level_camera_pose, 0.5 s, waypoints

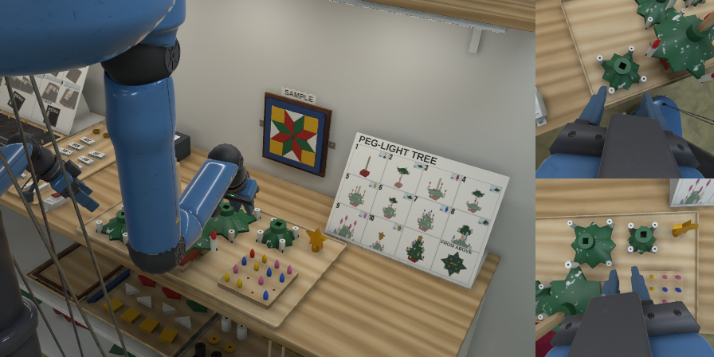R -28 828 1219, 18 87 46, 93 0 -37, 25. L -435 848 1264, 52 81 28, 47 0 -88, 62. Base. Camera 989, 2 52 85, 100 -4 0
R493707555518587546593500463025 L391712566552581528547500412062 B500500500

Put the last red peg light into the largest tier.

R499732550519587546593500462025 B501500500
